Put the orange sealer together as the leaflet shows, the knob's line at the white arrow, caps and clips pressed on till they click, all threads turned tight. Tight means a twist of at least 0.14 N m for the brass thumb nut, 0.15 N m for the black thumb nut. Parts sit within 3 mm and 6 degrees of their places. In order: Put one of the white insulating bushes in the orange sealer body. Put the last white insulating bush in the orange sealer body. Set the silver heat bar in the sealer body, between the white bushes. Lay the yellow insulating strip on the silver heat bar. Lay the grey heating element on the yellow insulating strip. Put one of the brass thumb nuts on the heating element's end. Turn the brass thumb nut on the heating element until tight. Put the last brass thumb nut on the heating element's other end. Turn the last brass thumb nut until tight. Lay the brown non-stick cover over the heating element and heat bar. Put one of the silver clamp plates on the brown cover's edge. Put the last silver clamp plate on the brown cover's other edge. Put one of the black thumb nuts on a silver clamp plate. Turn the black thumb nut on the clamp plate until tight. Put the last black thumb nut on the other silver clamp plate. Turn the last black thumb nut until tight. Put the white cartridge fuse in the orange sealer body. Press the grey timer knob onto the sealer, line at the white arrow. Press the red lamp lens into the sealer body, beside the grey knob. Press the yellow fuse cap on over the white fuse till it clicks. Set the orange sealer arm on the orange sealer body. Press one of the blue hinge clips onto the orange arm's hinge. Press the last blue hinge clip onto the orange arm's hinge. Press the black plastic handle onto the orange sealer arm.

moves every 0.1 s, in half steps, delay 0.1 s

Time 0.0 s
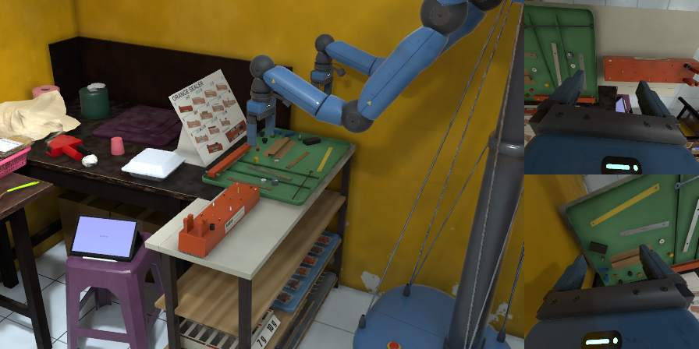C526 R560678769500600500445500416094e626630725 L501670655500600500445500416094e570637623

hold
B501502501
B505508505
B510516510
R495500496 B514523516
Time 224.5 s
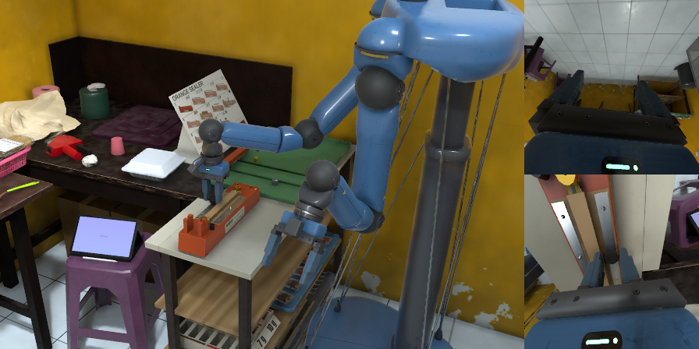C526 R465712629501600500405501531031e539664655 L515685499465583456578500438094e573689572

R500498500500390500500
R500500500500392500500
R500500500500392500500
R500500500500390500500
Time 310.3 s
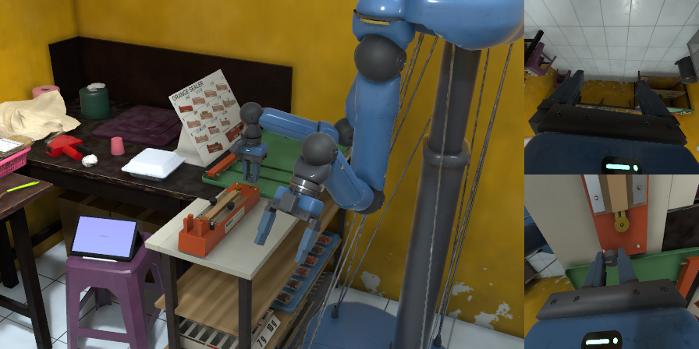C526 R494709659501600500409501542024e572666665 L511665491465583456578500438094e569669563

R502506501
R500506500
hold
hold
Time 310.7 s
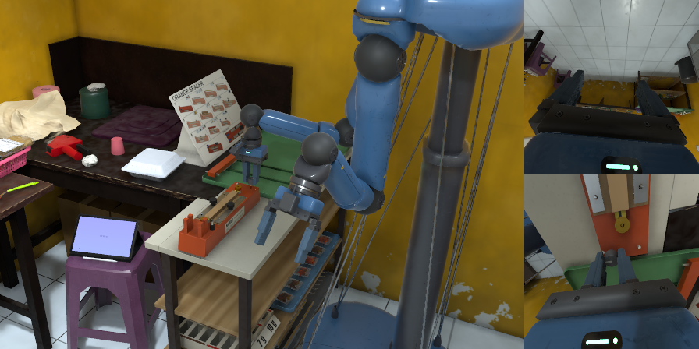C526 R494711659501600500409501542024e572666665 L511665490465583456578500438094e569669563

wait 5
R500506500499500502500
R500510500
R500512500
R500512500502500501500
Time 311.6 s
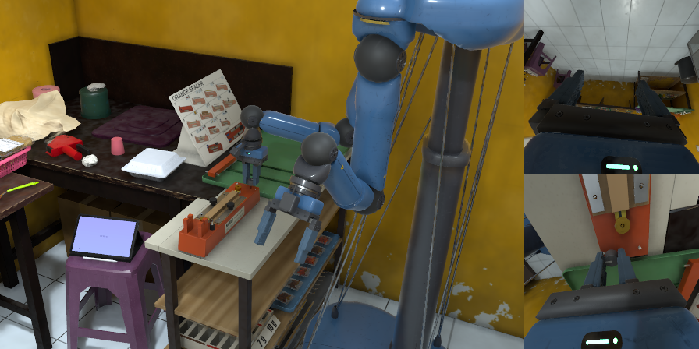C526 R494712660500600499409500542024e573666665 L511665490465583456578500438094e569669563

R500514500
R500514500
R500510500
hold
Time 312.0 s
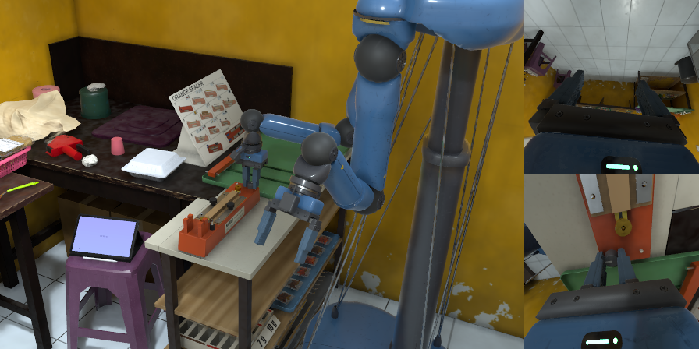C526 R494715660500600500409500542024e573667665 L511665490465583456578500438094e569669563

hold
R500508500
R500512500
R500516500
R500520500
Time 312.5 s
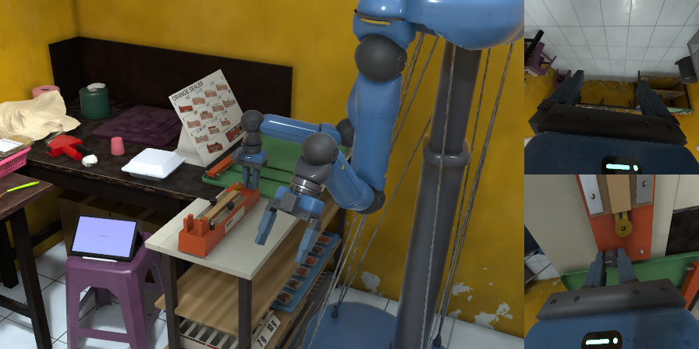C526 R494715660499600500409499542024e573666665 L511665490464582456578500438094e569669563

hold
hold
R502512501
R502506501
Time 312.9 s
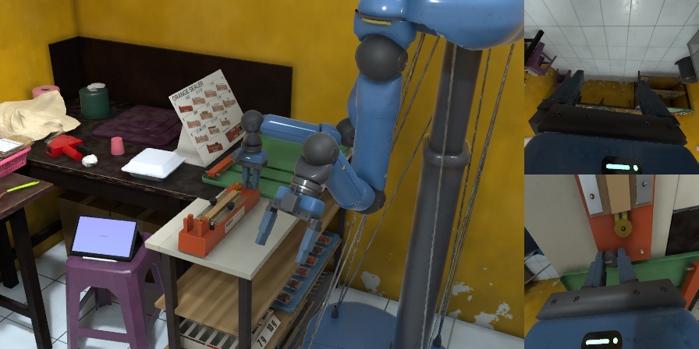C526 R494715660499600500409499542024e573666665 L511665490464582456578500438094e569669563

R502500501
R502494501
hold
hold
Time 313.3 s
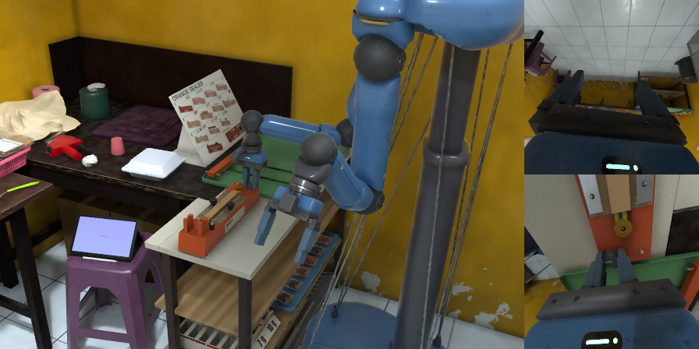C526 R494715660499600500409499542024e574667665 L510665490465583456578500438094e569669563

R500492500
hold
hold
R500492500500500500510
R502492501500500500507
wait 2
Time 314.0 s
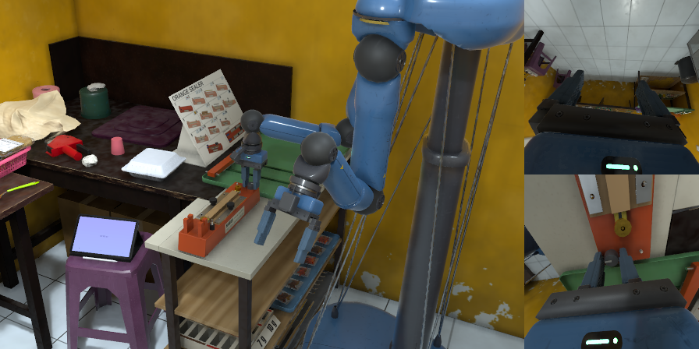C526 R494714660499600500409499542034e573667665 L510665491465583456578500438094e569669563

hold
hold
hold
hold
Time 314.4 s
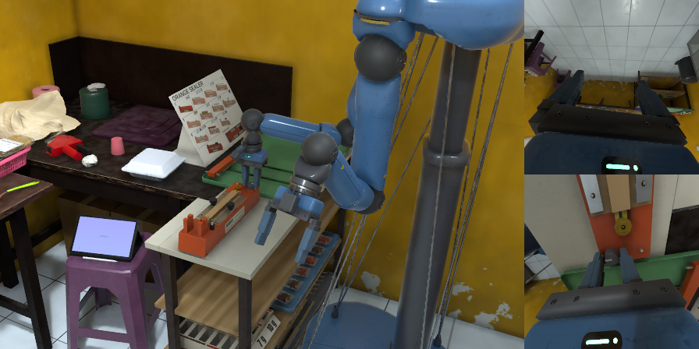C526 R494714660499600500409499542031e573667665 L511665491465583456578500438094e569669563

R501500498
hold
R500500500
R500498500
R500480500
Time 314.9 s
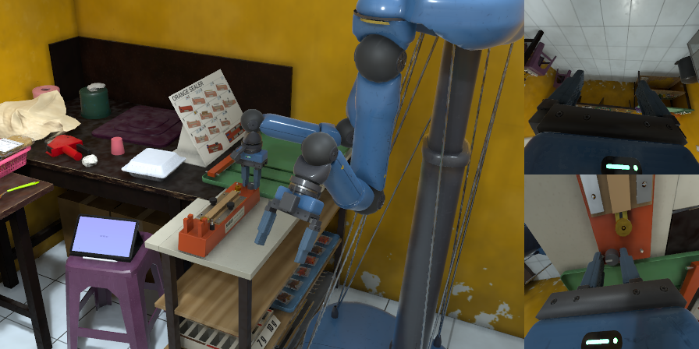C526 R494714659499600500409499542031e573667665 L511665490465583456578500438094e569669563

R500464506
R502468534
R505478564
R505488588
